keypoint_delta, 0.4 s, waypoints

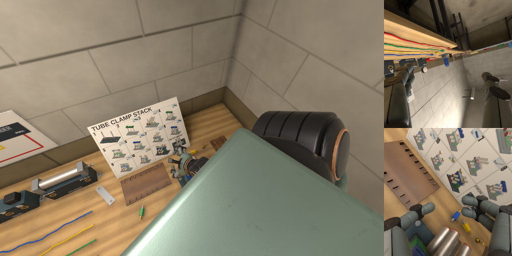R -86 708 325, -52 71 48, 21 -44 87, 46, tips 0 -32 133, 12 31 131, -12 31 131. L -525 691 -270, -95 29 -10, 1 -30 -95, 126, tips 0 75 145, 12 -74 147, -12 -74 147. Base. Head -47 54. Camera 824, 0 81 59, 100 0 0

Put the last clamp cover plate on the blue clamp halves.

R502501502500497503498501495t500502498i500496499m500495499 L501499502 B501539500
